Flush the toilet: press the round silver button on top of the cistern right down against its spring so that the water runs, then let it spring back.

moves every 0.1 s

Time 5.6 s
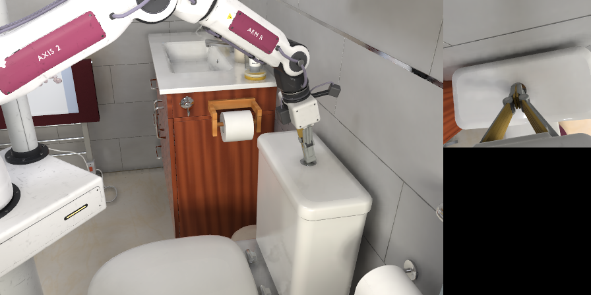C528 R555632483528595513525506403000

hold
hold
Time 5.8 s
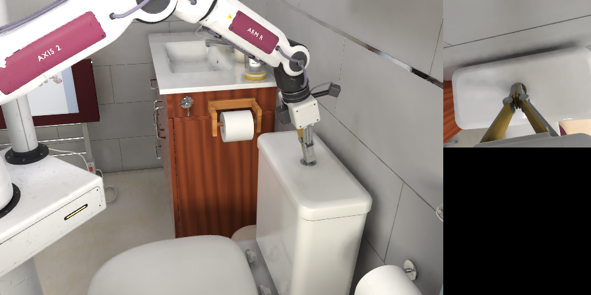C528 R555632483528595513525506403000

hold
R499493499500500500540
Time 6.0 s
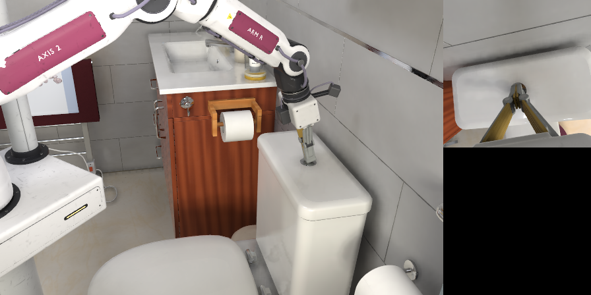C528 R555632483528595513525506403000

R497484498500500500540
R491467496500500500540
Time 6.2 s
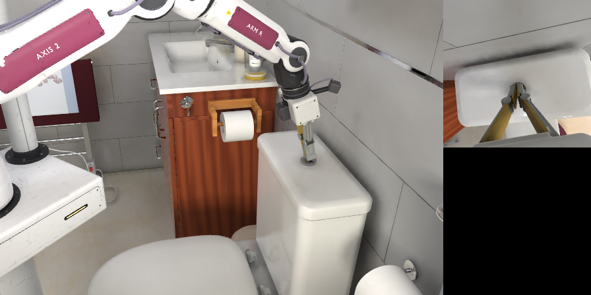C528 R555628483528595513525505403015

R485456493500500500540
R477447489500500500540
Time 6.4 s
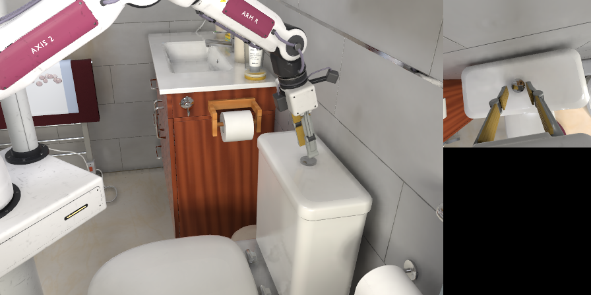C528 R552620482528595513525506403046

R470449486500500500540
R462456482500500500540
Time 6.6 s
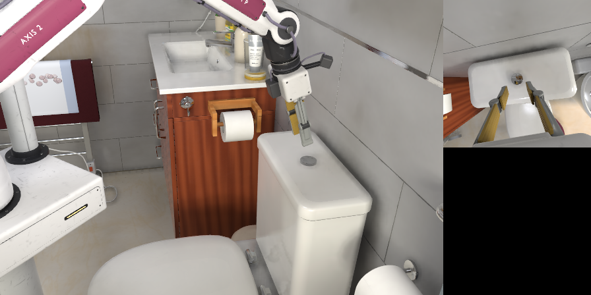C528 R547612479529595513525506403054

R458463480500500500540
R460472481499500501540
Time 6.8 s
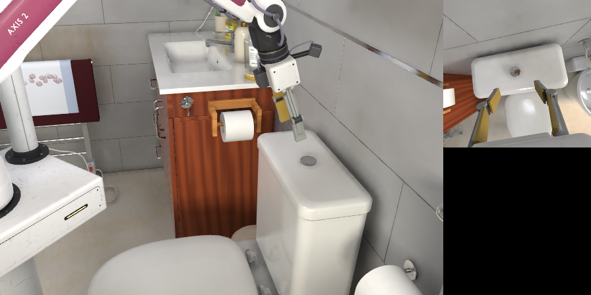C528 R539605476529595513525506403086

R468481485499500501540
R480490491499500501540
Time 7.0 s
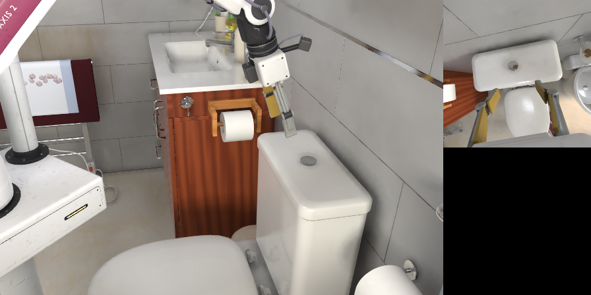C528 R534602474529595513525505403099

R491496495500500501540
R498500499500500501533
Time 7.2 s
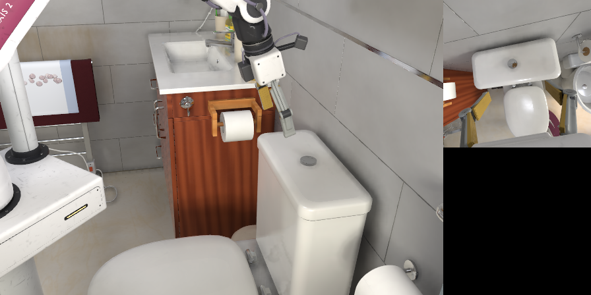C528 R532602473529595513525505403130

R500501499
hold
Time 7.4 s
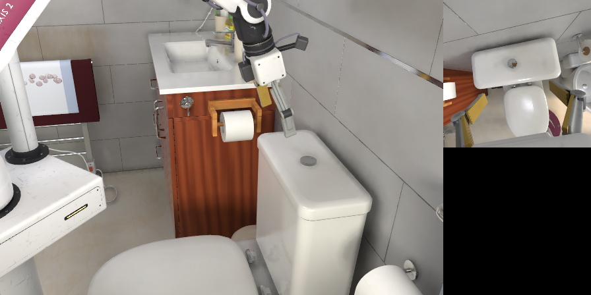C528 R532602473529595513525506403144

R500500500
hold
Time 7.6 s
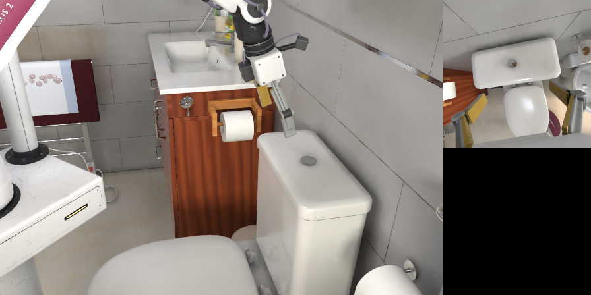C528 R532602473528595513525505403144

hold
hold
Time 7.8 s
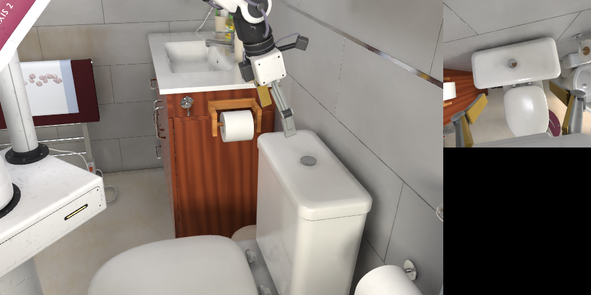C528 R532602473528595513524505403144

hold
hold
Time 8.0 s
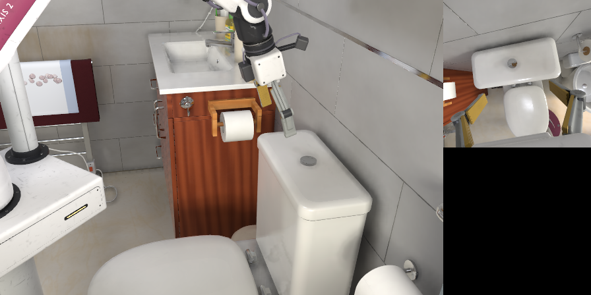C528 R532602473528595513524505403144

hold
hold
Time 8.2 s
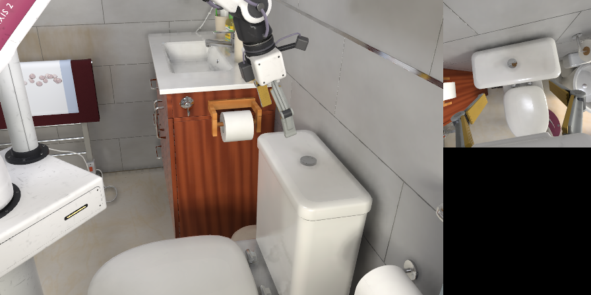C528 R532602473528595513524505403144

hold
hold
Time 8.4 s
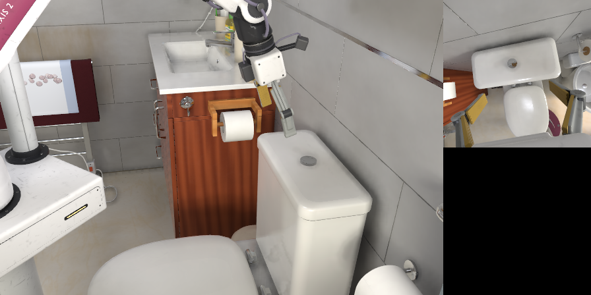C528 R532602473528595513524505403144

hold
hold
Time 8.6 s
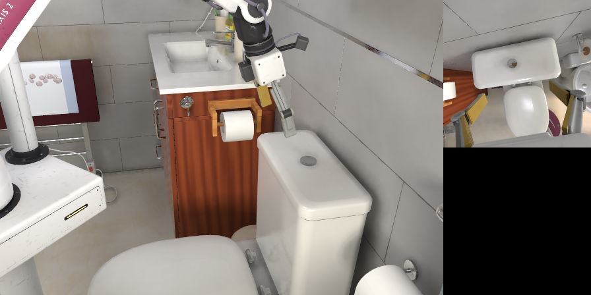C528 R532602473528595513524505403144

hold
hold
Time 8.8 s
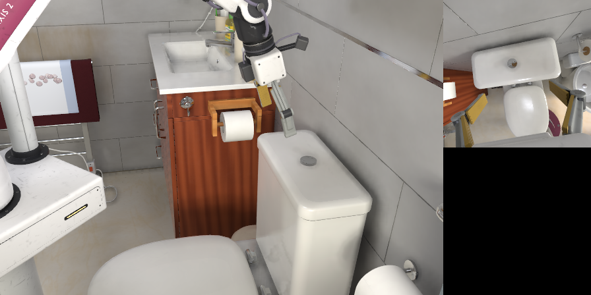C528 R532602473528595513524505403144

done
